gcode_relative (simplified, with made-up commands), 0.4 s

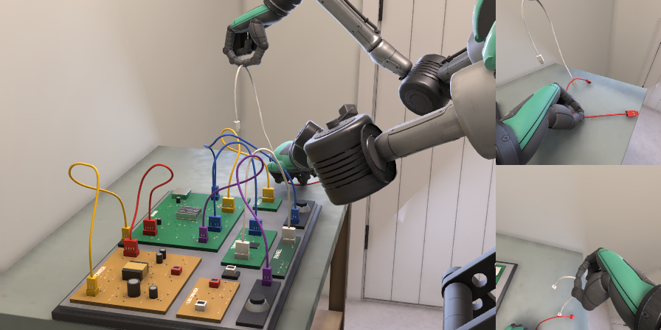R 570 -384 226, 6 16 -99, 94 -33 0, 0, tips 18 38 107, 19 51 108, 7 44 66, -10 42 59, -22 41 53. L 433 -343 15, -13 -55 -83, -85 49 -20, 0, tips 15 -45 123, 17 -54 126, 7 -45 63, -10 -43 56, -22 -42 51. Base. Camera 183 1012 514, 25 -91 -32, -97 -26 0

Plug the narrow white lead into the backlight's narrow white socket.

T1 G91 G1 X8.0 Y9.4 Z0.5 A-0.3 B-0.2 C3.5 S0.0
T2 G91 G1 X0.0 Y0.0 Z0.0 A0.0 B0.0 C0.0 S0.2
